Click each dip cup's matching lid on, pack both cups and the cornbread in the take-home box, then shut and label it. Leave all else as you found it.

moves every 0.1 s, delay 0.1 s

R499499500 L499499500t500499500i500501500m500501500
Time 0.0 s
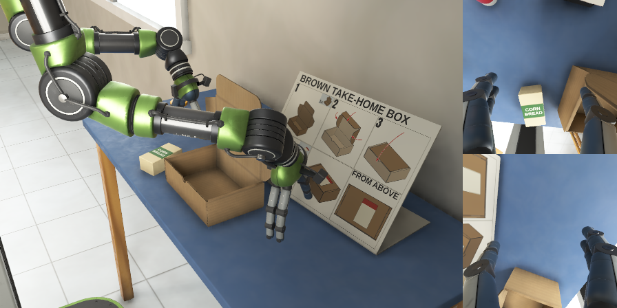C530 R530652463512599502445509417126t500425646i512574647m488574647e430579458 L468652568505600499559496420126t500575645i512426647m488426647e373579561

L497498506501500499500t500491500i500509500m500509500
L493497515502499498500t500488500i500512500m500512500
L487495530504499496500t500489500i500511500m500511500
L481492544506498494500t500489500i500511500m500511500
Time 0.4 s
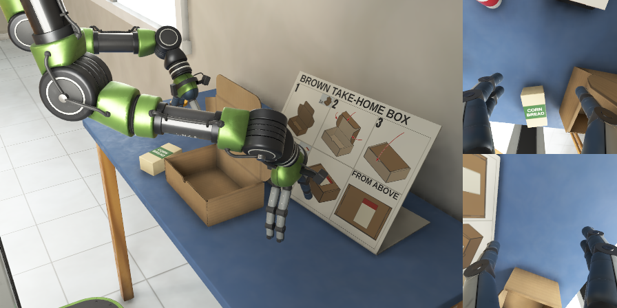C530 R530652463512599502445509417126t500425646i512574647m488574647e430579458 L467651571507600501560497420109t500564646i512438647m488438647e371580561

L477490555507497493500t500489500i500511500m500511500
L474489562508497492500t500489500i500511500m500511500
L473488565509497491500t500498500i500501500m500501500
L472488566509497491500t500489500i500508500m500508500
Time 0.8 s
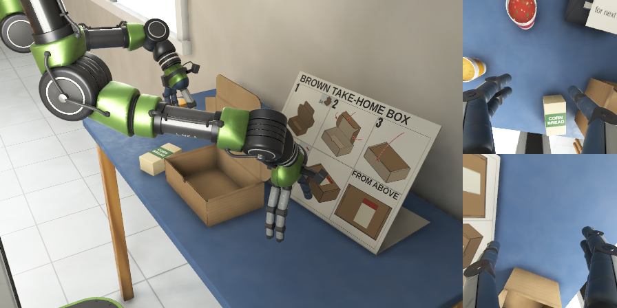C530 R530652463512599502445509417126t500425646i512574647m488574647e430579458 L460648589515599509562498421087t500553646i512448647m488448647e364580560

L472488565509496492500t500499500i500501500m500501500
L473489564509496492500t500490500i500508500m500508500
L477490557508497493500t500500499i500500499m500500499
L481492545507498494500t500492500i500506500m500506500
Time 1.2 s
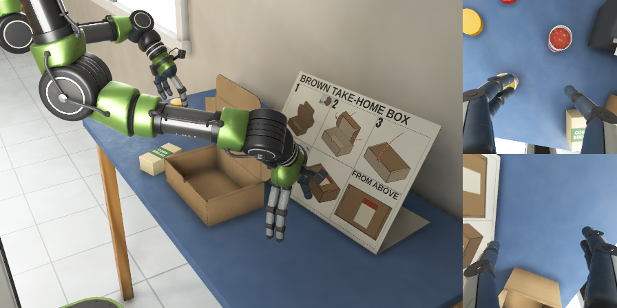C530 R530652463512599502445509417126t500425646i512574647m488574647e430579458 L452645609523596518565499424075t500546646i512453647m488453647e361580559

L487494531t500503500i500499500m500499500
L492497517503499498500
hold
hold
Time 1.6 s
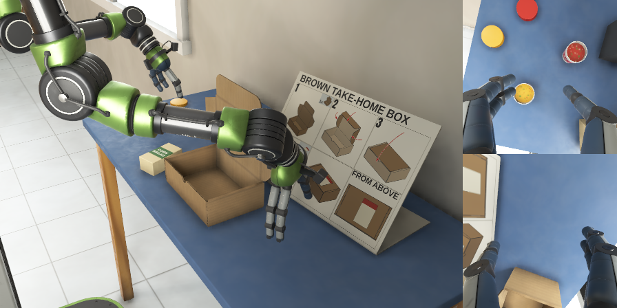C530 R530652463512599502445509417126t500425646i512574647m488574647e430579458 L449643617526594522565499424078t500548646i512453647m488453647e360580559

Li500499500m500499500
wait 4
L498499500
hold
hold
hold
L491501507499498501500
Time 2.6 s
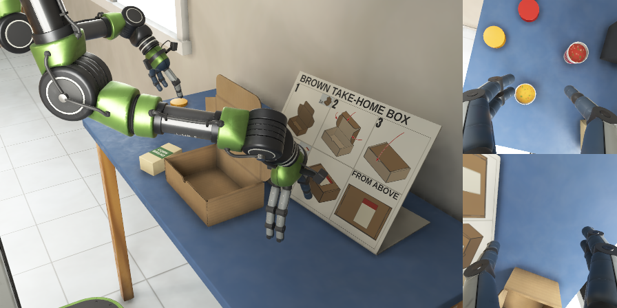C530 R530652463512599502445509417126t500425646i512574647m488574647e430579458 L449643617526594522565500424079t500548646i512452647m488452647e360580559

L482504517498496502500
L469508530495493504500
L459511541494490506500
L451514549492488507500
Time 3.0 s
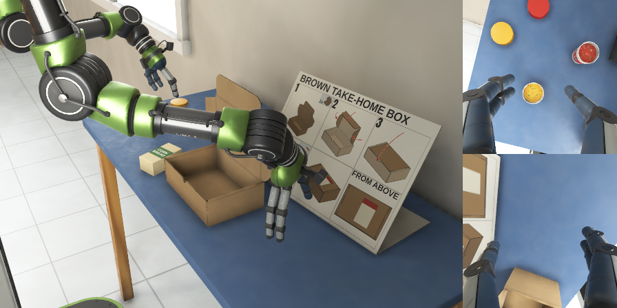C530 R530652463512599502445509417126t500425646i512574647m488574647e430579458 L442645624522596520570499428079t500548646i512452647m488452647e361580561

L448515552492487507500
L446515554492487508500
L445515553492487508500
L445515554492487508500
